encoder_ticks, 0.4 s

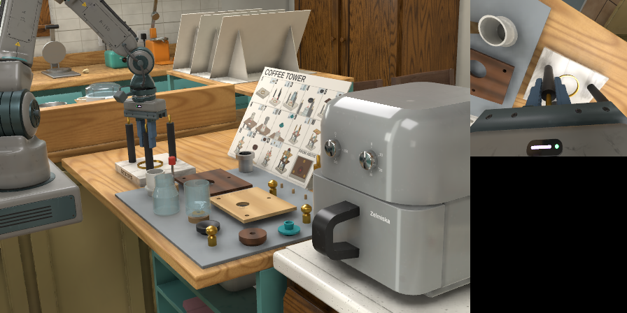R joints -61 27 -56 131 37 40 127, 418 81 1004, 0 1 -100, -51 86 1, 21. Torso joints 598. Base. Camera -154 -1482 1422, 46 85 -27, 87 -48 -5
1356,2353,1406,3533,2464,2502,3493,21,598,0,0,2048

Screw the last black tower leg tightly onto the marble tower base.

1352,2360,1401,3531,2469,2509,3519,15,598,0,0,2048
